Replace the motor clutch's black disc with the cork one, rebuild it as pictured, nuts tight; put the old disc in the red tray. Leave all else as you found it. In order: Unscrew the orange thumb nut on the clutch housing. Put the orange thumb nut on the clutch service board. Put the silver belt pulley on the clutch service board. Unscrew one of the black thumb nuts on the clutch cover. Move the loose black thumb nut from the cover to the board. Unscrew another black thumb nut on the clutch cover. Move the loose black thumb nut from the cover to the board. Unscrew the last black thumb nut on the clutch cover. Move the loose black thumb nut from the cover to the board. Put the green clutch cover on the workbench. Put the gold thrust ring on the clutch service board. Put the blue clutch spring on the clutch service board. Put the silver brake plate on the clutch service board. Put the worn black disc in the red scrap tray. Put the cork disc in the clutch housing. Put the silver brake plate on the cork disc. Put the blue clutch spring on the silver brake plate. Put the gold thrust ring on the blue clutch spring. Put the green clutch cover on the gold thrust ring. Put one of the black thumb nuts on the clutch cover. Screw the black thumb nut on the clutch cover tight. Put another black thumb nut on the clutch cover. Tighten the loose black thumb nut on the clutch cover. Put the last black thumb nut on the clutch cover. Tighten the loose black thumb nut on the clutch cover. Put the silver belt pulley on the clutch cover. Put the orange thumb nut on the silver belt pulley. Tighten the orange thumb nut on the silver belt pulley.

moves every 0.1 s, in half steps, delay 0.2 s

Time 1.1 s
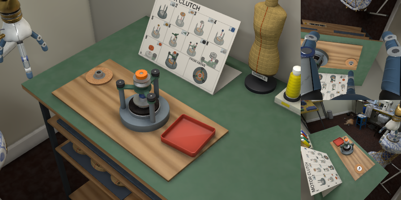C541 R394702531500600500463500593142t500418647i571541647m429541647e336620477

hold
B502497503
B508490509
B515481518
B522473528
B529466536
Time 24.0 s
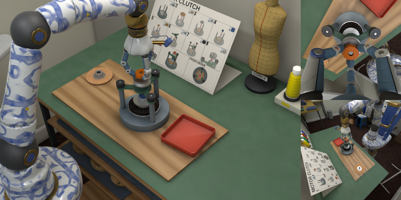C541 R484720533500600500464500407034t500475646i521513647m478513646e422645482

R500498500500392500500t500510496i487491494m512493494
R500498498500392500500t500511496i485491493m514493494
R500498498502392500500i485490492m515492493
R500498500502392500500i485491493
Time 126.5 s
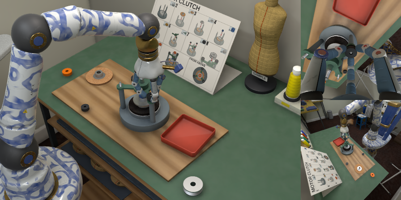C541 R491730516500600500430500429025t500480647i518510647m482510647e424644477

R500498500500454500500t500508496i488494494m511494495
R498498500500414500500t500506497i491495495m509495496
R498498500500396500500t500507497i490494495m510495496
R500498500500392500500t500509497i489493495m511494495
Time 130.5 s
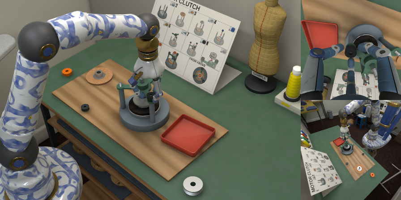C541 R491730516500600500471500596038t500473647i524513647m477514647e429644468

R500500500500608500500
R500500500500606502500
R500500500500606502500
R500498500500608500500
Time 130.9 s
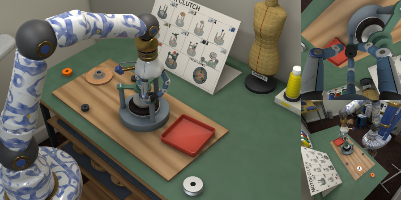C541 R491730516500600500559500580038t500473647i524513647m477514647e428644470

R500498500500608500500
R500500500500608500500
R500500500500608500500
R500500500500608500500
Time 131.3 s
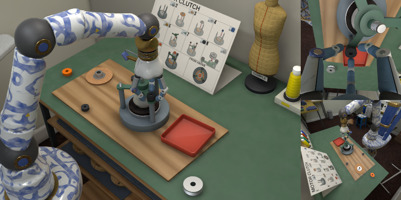C541 R491730516500600500598500521038t500473647i524513647m477514647e427644472

R500500498500608500500
R500500498500608500500
R500500500500608500500
R500500500500606500500
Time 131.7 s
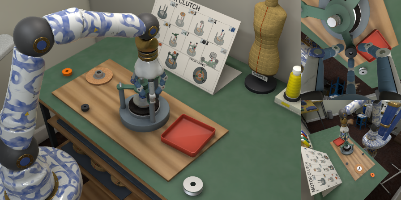C541 R491730516500600500581500442038t500473647i524513647m477514647e425644474

R500500500500608500500
R500498500500608500500
R500498500500608500500e500500502
R500500500500606500500t500503500i497499500m502498500
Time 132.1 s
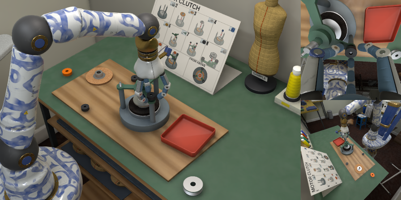C541 R491730516500600500501500400038t500473647i524513647m477514647e424644475

R500500498500606500500t500505500i495498500m504497500
R500500500500600500500t500505500m504497500
R500500500500562500500t500505500i495497500m504497500
R500500500500522500500t500505500i496497500m504497500
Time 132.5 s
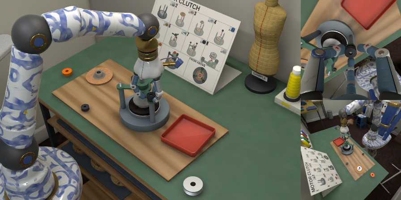C541 R491730516500600500433500426029t500478647i520512647m480511647e424644476

Rt500501500i496497500m505497500
Rt500503498i497498498m503498498
Rt500507497i492496496m508496496
Rt500511495i488493493m512493493
R500498500500492500500t500512495i486492493m514492493
R500498500500454500500t500512495i486492493m514492493
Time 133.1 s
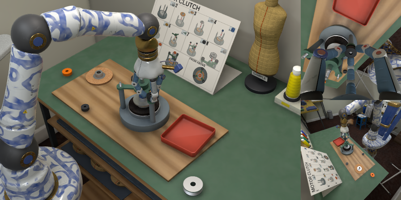C541 R491730516500600500430500429025t500480647i518510647m482510647e424644476

R500498500500416500500
R500498500500398500500
R500498500500394500500
R500498500500394500500
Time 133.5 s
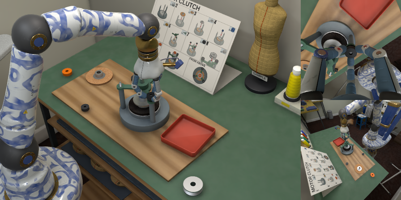C541 R491730516500600500467500406024t500480646i517510646m483510646e424644476

R500498500500396500500
R500498500500396500500
R500498500500394500500
R500498498500394500500i486491492m515492492
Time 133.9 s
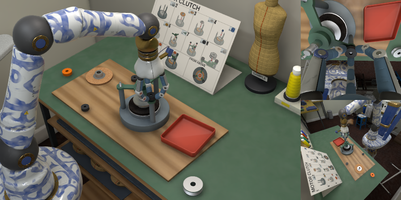C541 R491730516500600500545500411024t500480646i517510646m483510646e425644474

R500498498500394500500
R500498500500396500500
R500498500500396500500
R500498500500394500500
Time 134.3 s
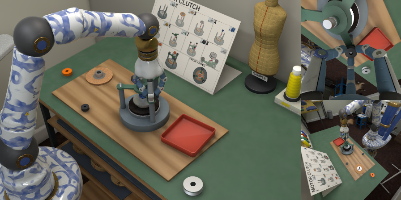C541 R491730516500600500596500471024t500480646i517510646m483510646e426644473

R500498500500394500500
R500498500500396500500
R500498500500396500500
R500498500500394500500
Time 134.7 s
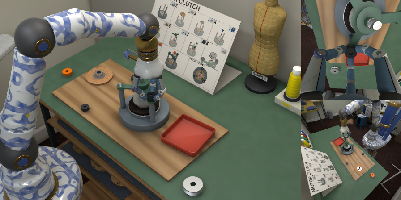C541 R491730516500600500587500549024t500480646i517510646m483510646e427644471

R500498500500394500500
R500500500500394500500
R500500500500396500500m513491493
R500500500500396500500
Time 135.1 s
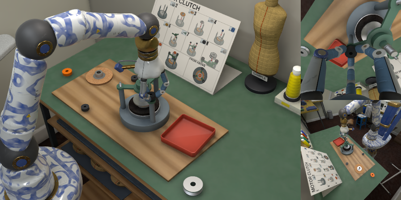C541 R491729516500600500524500597023t500480646i517510646m483510646e428644470

R500498500500394500500e511502487
R500498500500394500500
R500500500500396500500
R498500500500396500500i486492493
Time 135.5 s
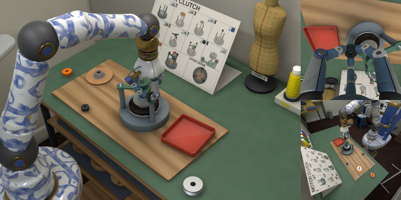C541 R491729516500600500446500584023t500480646i517510646m483510646e430645467

R500498500500394500500
R500498500500394500500
R500498500500404498500
R500496500502440498500
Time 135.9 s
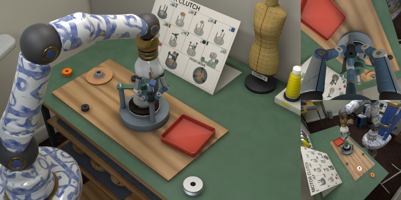C541 R491729516500600499400500510023t500480646i517510646m483510646e432645466

R500494500
R500496500500498500500
hold
hold
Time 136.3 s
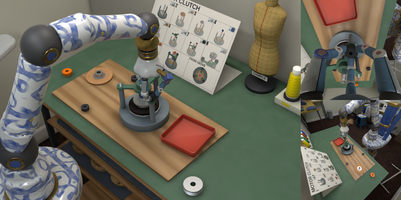C541 R491729516500600500401500483023t500480646i517510646m483510646e431645465

R500484498500504500500
R501470492500512500500
R501466468500534500500
R502470438500558502500
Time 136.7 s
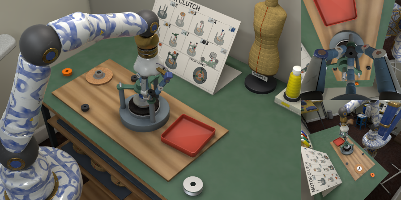C541 R491725515500600500401500487023t500480646i517510646m483510646e430644464

R502482416500572502500
R503496408500582500500
R503516408498590500500
R502534414498594502500
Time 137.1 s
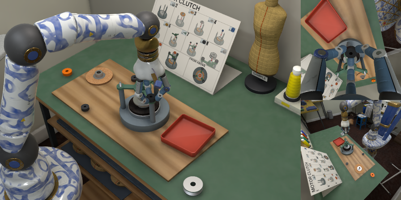C541 R491721498500600501408500539023t500480646i517510646m483510646e421641461

R503556430500594502500
R501576446500594500500
R501588464498592500500
R500592478498586500500
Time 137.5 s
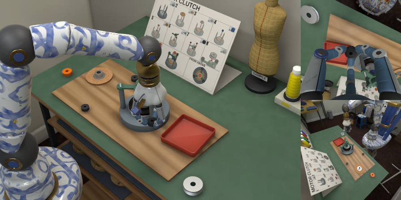C541 R492734483500600501457499590023t500480646i517510646m483510646e420641458

R501594486498580500500
R501588492500568500500
R500570498500546500500
R498548500500524500500
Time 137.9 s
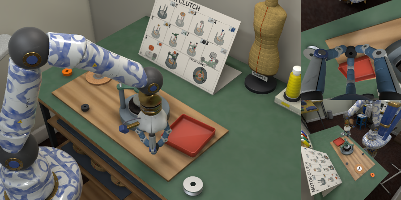C541 R492754479500600500516500599023t500480646i517510646m483510646e429644459

R498530500500510498500
R500520500
hold
hold
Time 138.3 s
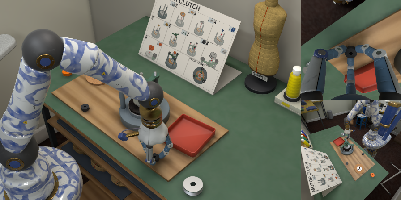C541 R492762479500600500528500596023t500480646i517510646m483510646e434645460

hold
hold
R500500500500498500500t500509496i489494495m510493495
Rt500503499i496498499m504498499
Rt500499500i501500500m499500500
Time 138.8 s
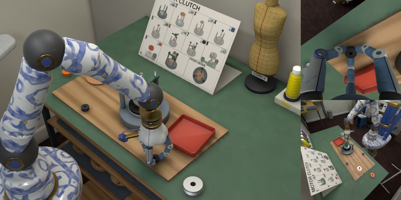C541 R492763479500600500527500596023t500480646i517510646m483510646e434646460

R500498500t500499500i501500500m499501500
Rt500498500i501501500m499501500
Rt500498500i502501500m498501500
Rt500495500i504503500m496502500
